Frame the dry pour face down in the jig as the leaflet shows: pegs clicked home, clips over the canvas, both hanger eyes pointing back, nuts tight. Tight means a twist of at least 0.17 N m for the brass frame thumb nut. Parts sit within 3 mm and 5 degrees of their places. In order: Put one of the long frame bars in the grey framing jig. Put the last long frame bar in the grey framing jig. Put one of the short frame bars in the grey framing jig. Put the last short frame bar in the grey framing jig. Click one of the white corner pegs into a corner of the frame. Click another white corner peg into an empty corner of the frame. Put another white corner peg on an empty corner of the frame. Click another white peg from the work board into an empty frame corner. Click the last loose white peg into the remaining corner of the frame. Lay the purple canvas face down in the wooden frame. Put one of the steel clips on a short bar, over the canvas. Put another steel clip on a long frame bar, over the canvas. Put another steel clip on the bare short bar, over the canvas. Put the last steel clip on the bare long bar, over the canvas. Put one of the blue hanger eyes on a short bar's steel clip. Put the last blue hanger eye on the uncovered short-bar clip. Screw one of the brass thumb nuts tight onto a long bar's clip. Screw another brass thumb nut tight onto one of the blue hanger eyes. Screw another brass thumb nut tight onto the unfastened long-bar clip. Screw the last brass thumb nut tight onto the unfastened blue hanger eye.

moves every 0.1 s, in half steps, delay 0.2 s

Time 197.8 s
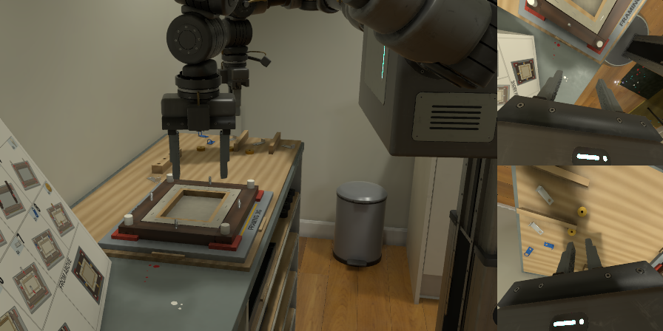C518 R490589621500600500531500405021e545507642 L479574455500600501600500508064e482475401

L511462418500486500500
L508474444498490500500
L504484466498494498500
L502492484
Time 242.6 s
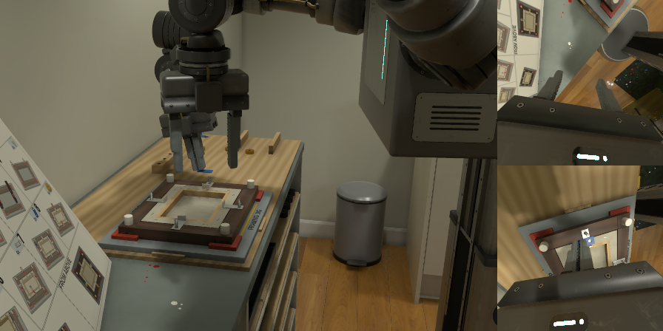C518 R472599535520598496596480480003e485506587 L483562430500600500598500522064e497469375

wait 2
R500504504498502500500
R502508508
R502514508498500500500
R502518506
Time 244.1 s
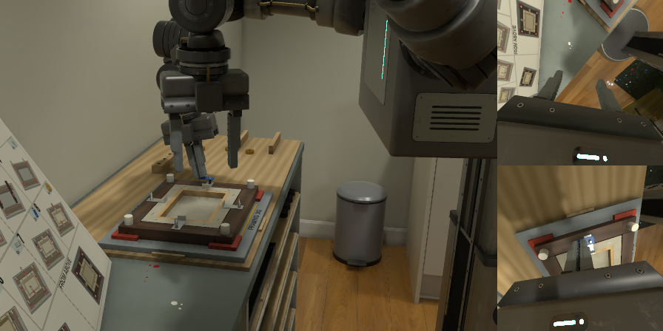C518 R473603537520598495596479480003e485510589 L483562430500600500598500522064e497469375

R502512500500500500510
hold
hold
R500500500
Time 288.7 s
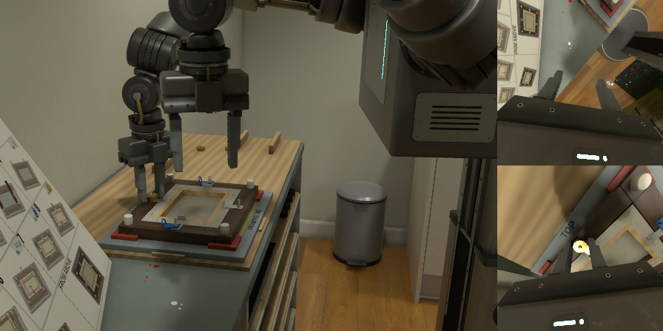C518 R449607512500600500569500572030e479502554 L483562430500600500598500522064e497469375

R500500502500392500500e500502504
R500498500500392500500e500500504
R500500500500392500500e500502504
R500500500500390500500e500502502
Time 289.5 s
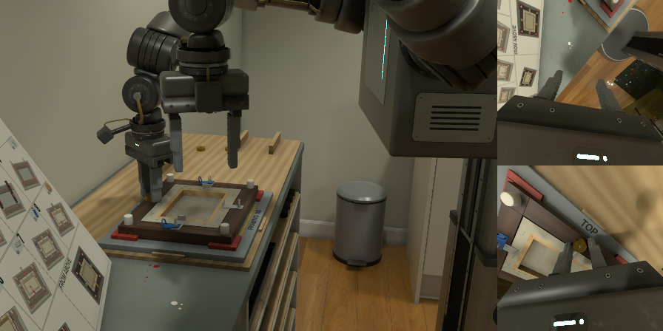C518 R449607512500600500429500570030e479502554 L483562430500600500598500522064e497469375

R500500500500392500500e500500502
R500500500500390500500e500498498
R500500500500390500500e500500500
R500498500500412500487
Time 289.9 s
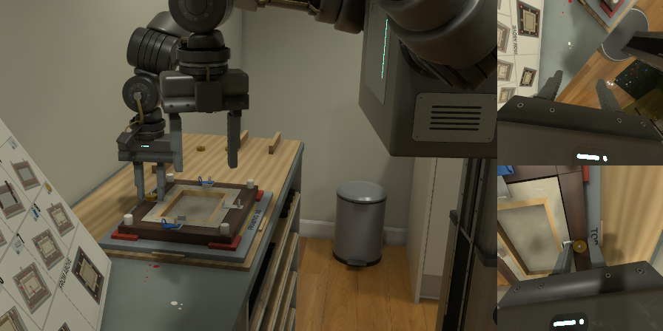C518 R449607512500600500400500501030e479502554 L483562430500600500598500522064e497469375

R500500500500454500500
hold
R500500500
R500500500500526498500
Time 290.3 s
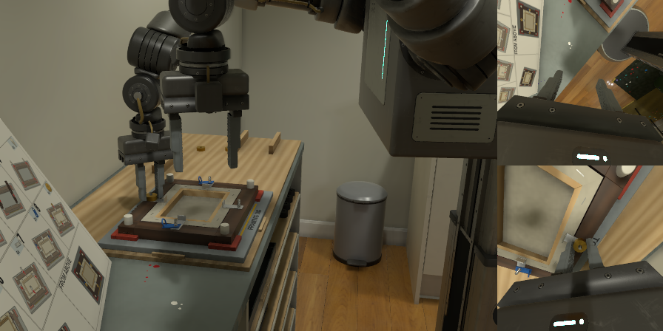C518 R449607512500600500412500453023e479501554 L483562430500600500598500522064e497469375

R500500500500566500500
R500500500500596500494
R500500500500608500500
R500500500500610500500
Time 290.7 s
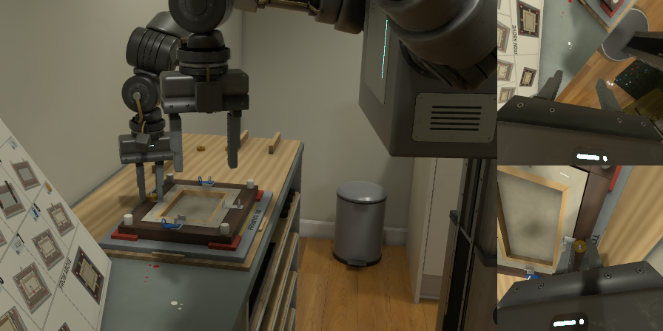C518 R449607512500600500402500480023e479503555 L483562430500600500598500522064e497469375

R500500500500610500500
R500500500500610500500
R500500500500610500500
R500500500500610500500
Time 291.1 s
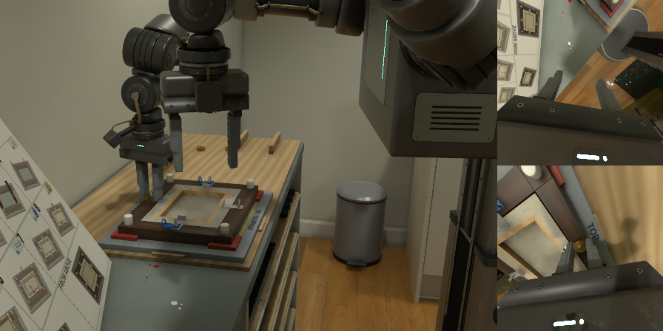C518 R449607512500600500416500554023e478509558 L483562430500600500598500522064e497469375

R500500500500610502500e500512506
R498500500500610502500
R498500500500610500500e498498504
R498500500500610500500e498498502
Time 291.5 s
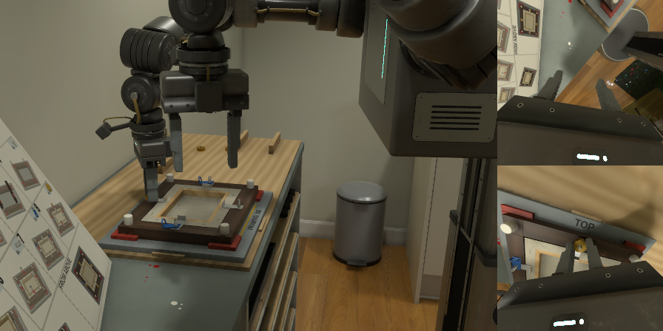C518 R449607512500600500478500598023e478513560 L483562430500600500598500522064e497469375

R498500500500610500500e500494498
R498500500500610500500
R500500502500610500500e500496502
R500500502500610502500e500496504
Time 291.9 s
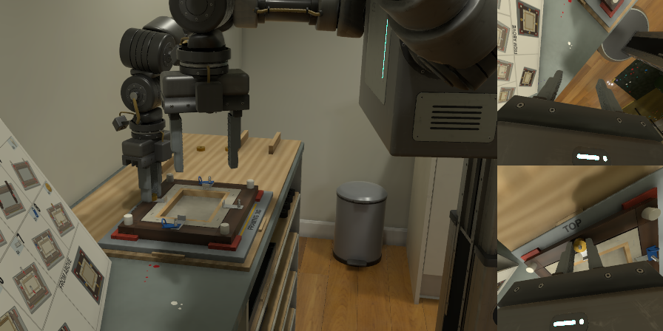C518 R449607512500600500561500579023e478514560 L483562430500600500598500522064e497469375

R500500502500610500500e502494498
R500500500500610500500e500502500
R500500500500610500500e500496498
R500500500500610500500
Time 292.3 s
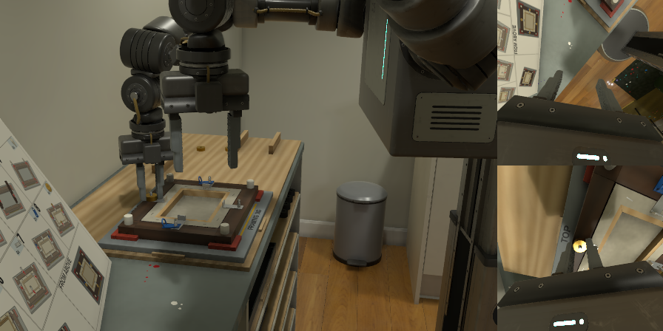C518 R449607512500600500597500523023e478513560 L483562430500600500598500522064e497469375

R500500500500610500500e500500500
R500500500500614500500e500498500
R500498500500612500491e500496500
R500498500500586500500
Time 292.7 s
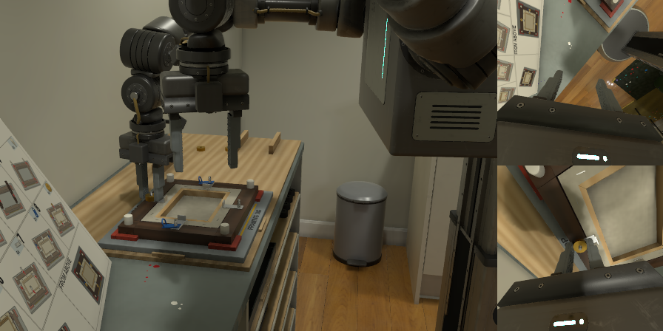C518 R449607512500600500586500448024e478514560 L483562430500600500598500522064e497469375

R500500502500546500500
hold
hold
hold
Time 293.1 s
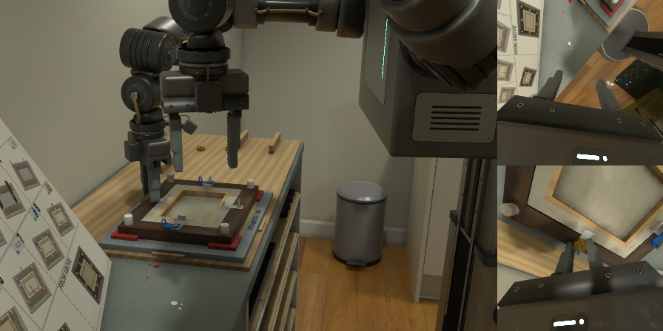C518 R449607512500600500551500414024e478514560 L483562430500600500598500522064e497469375

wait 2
R500500500500544500500e498504502
R500500500500580500500
R498500500500566500500
hold
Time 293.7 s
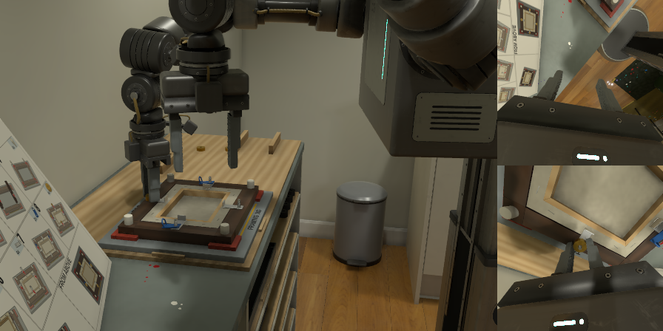C518 R449607512500600500543500409024e478515560 L483562430500600500598500522064e497469375

R500500500500504500504
hold
hold
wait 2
R502500500500500500510
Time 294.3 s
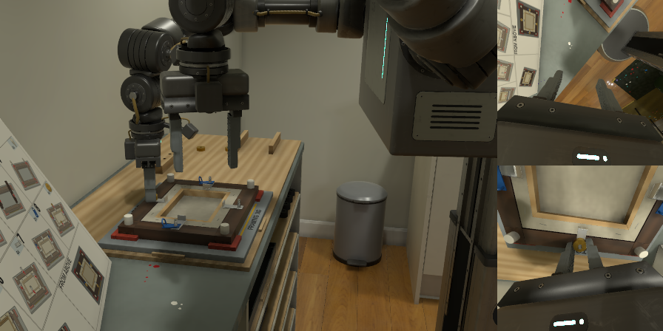C518 R449607512500600500514500401023e478516561 L483562430500600500598500522064e497469375

R502500500500500500509
hold
hold
hold
hold
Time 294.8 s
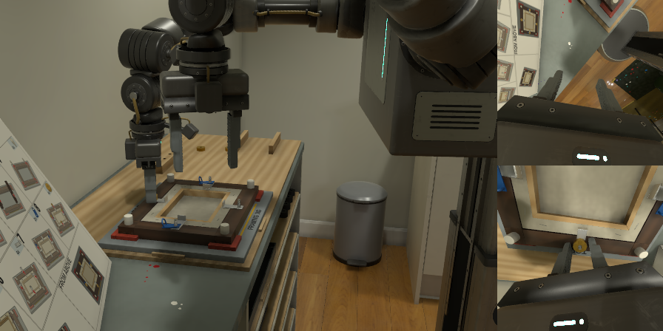C518 R449607512500600500514500401032e478516561 L483562430500600500598500522064e497469375

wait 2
R500480502e500472502
R500460506500500500506e502452506
R504446524500502500500e506448524
R508448544500506500500e512446546
R511464578500512500500e517452570
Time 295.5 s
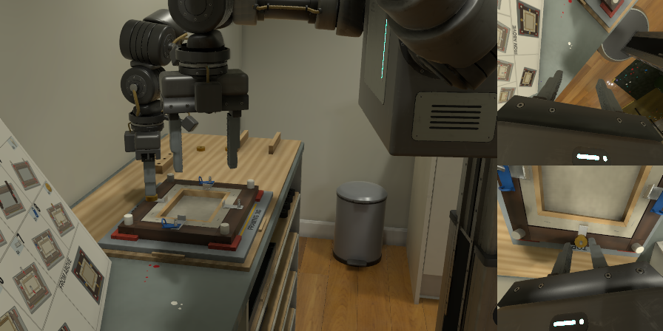C518 R449600514500600500514500401038e478509563 L483562430500600500598500522064e497469375

R517488604500516498500e523474592
R519506622500518498500e529496606
R519514630500520500500e537506612
R519516632500520500500e543506608
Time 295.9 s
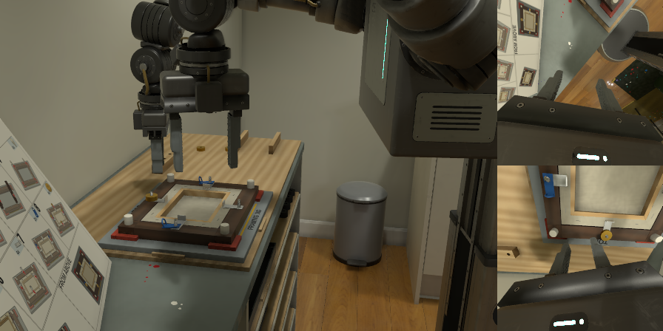C518 R452596533500600500504500400038e483503580 L483562430500600500598500522064e497469375

R521516630500520500500
R521516632500520500500
R521516630500520500500
R519516630500520498500
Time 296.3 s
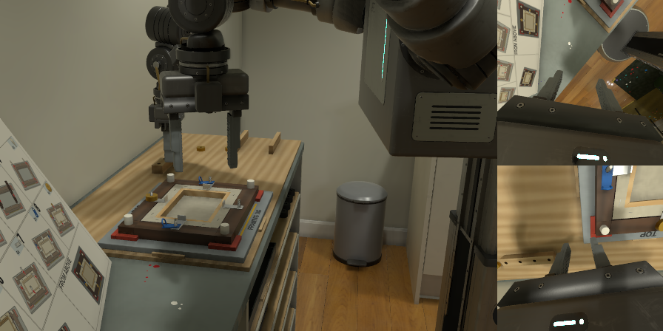C518 R455599557500600500491500400038e490504597 L483562430500600500598500522064e497469375

R519516630500520498500
R521516632502520500500
R521516632502520500500
R521516632500520500500
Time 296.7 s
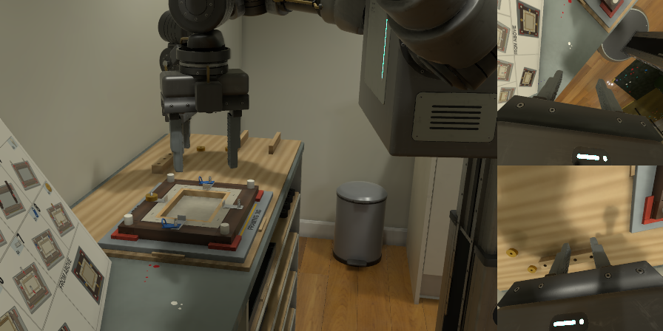C518 R459602584500600499477499403038e502508615 L483562430500600500598500522064e497469375

R521516630500520500500e556508546
R519514624502520500500e548504538
R515512616502518500500e538506528
R513510588500514500500e526506518
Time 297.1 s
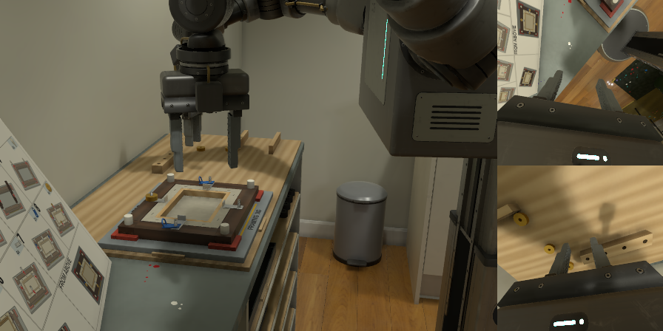C518 R463606611500600499464500407038e514511627 L483562430500600500598500522064e497469375

R510508560500510500500
R504502528
hold
hold
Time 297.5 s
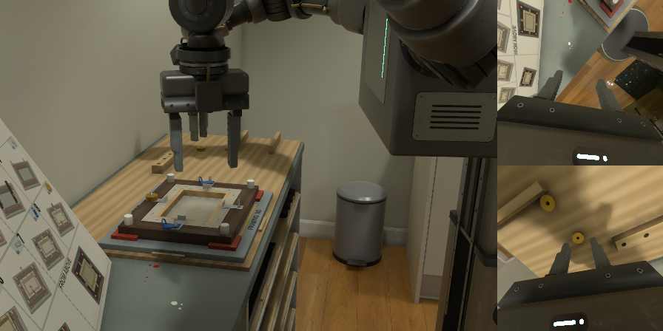C518 R465608627500600499455499411038e520512631 L483562430500600500598500522064e497469375

hold
hold
R502516498
R502532496
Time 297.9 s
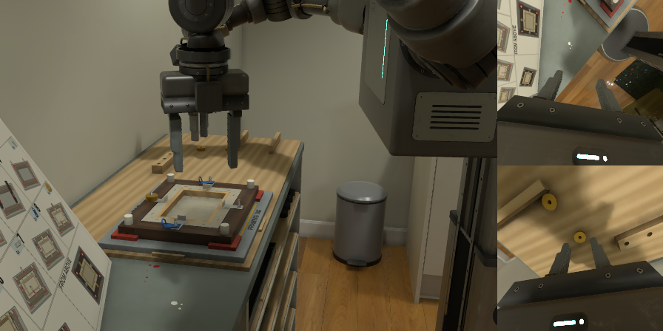C518 R465608628500600499455500411038e520512631 L483562430500600500598500522064e497469375

R502538496
R500534498
R502520498
R502508498
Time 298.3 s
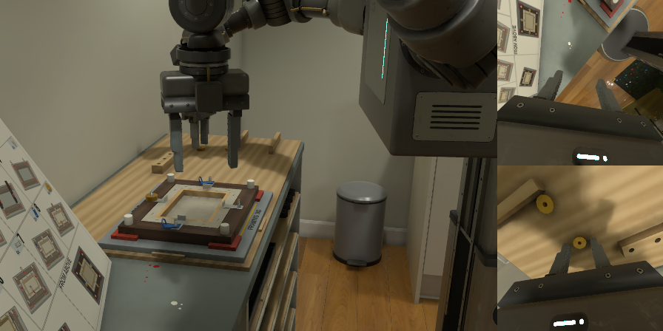C518 R466615627500600500455500411038e519516631 L483562430500600500598500522064e497469375

hold
R500500500502500500462
hold
R500500500500500500500
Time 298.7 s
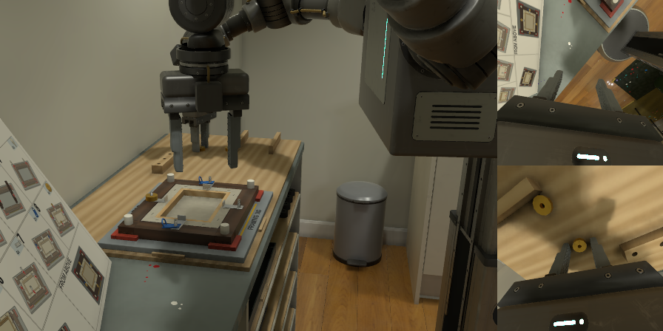C518 R466616627500600500455500411038e519516631 L483562430500600500598500522064e497469375

hold
hold
hold
hold
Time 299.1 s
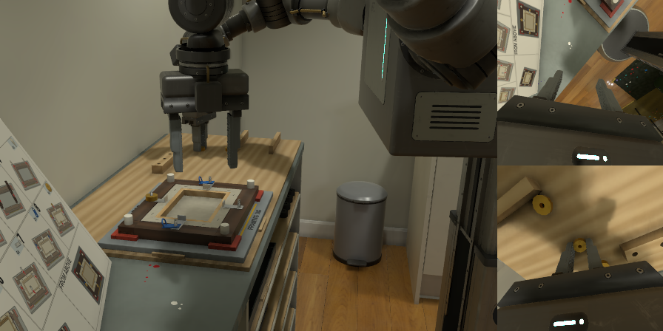C518 R466616627500600500455500411022e519516631 L483562430500600500598500522064e497469375

hold
R500486492500494500500
R500472480500486500500
R500460456500466500500
R502458432500446500500
R501466404500426500500e482468486
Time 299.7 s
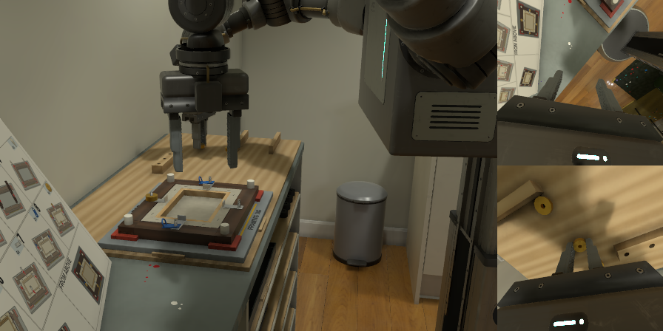C518 R466612624500600500462500408022e519515631 L483562431500600500598500522064e497469375

R501478384500412500500e466472474
R501486374500404500500e456476466
R501488372500400498500e448482458
R501490372500398498500e442480448
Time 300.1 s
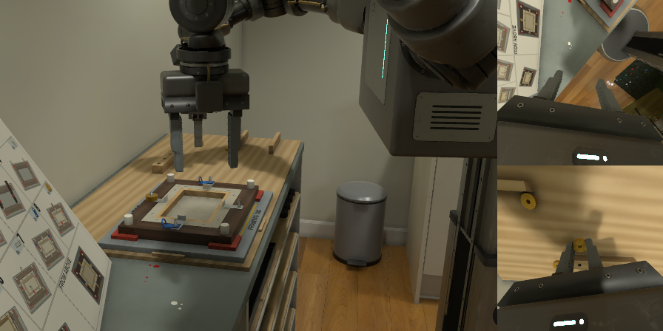C518 R466606601499600500524501403022e514508626 L483562430500600500598500522064e497469375

R501490370498400498500e440482442
R503488372498402500500e440478434
R503488370500400500500
R503490374500402500500
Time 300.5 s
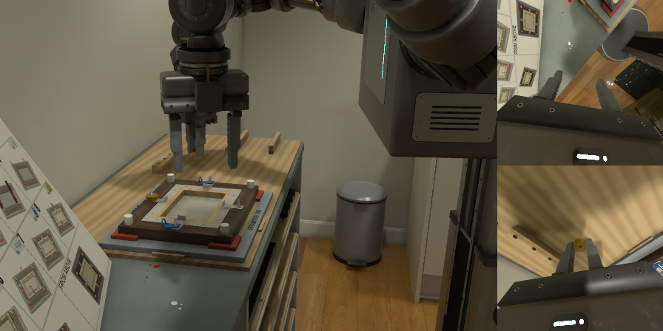C518 R467604574500600500582500443022e502504614 L483562430500600500598500522064e497469375

R499488372500402500500
R501490374500402500500e445482402
R501488372500400500500e449480394
R501488372498400500500e457482392
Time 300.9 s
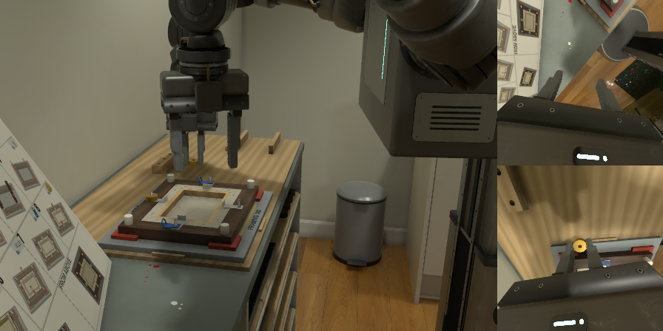C518 R467602551500600501600500502022e492502601 L483562430500600500598500522064e497469375

R501488372498400500500e465482390
R501490372500400500500e471482384
R503488374500402500500e479482382
R501488372500400500500e485486376
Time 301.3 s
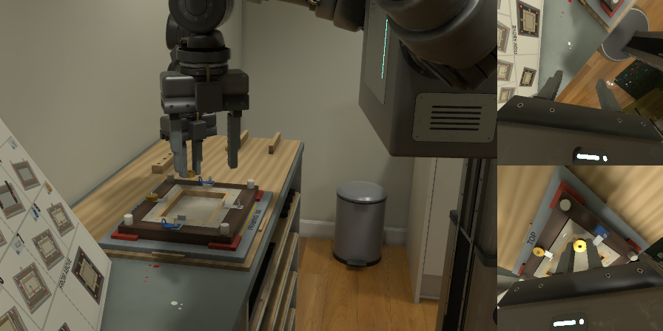C518 R468599522500600500568500573022e482497572 L483562430500600500598500522064e497469375

R501488372500400500500e495484376
R501490374500402500500e503488376
R503494380498406500500e511490382
R503500400498422500500
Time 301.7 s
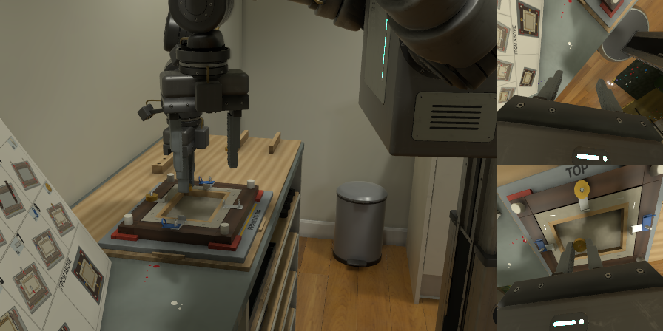C518 R468597496500600501504499600022e481494546 L483562430500600500598500522064e497469375

R501506426498440502500e510508430
R500512456498464502500e502522462
R500514482500484500500e498524486
R500510498500496500500e496518500
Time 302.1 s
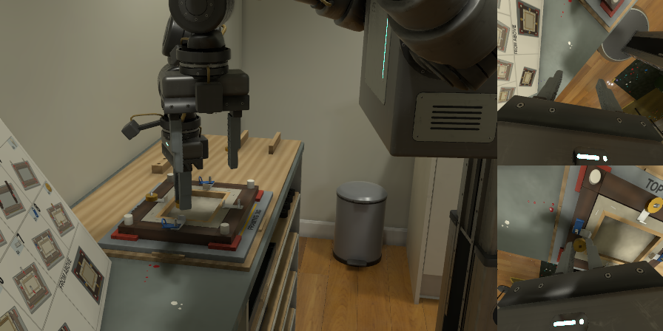C518 R469598480500600500462500593022e483494532 L483562430500600500598500522064e497469375

Re498506502
hold
hold
hold
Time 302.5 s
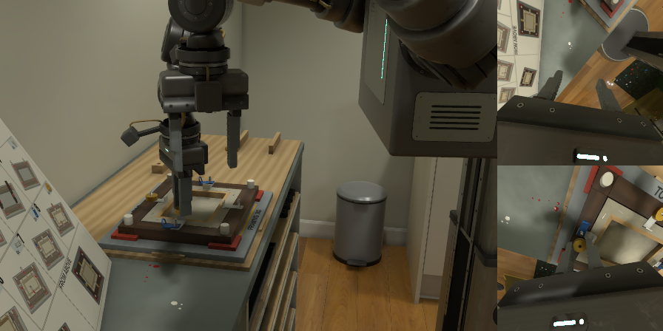C518 R469599479500600500459500591022e482497530 L483562430500600500598500522064e497469375

hold
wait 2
R494502500
R486506500
R484514502
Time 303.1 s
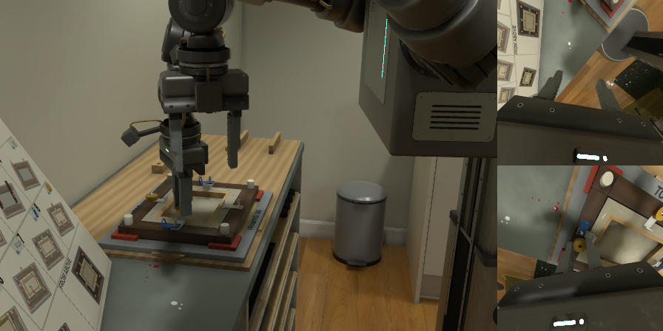C518 R469600479500600500459500591022e482497530 L483562430500600500598500522064e497469375

R486518502
R492518502
R498514500e496520502
R502510500
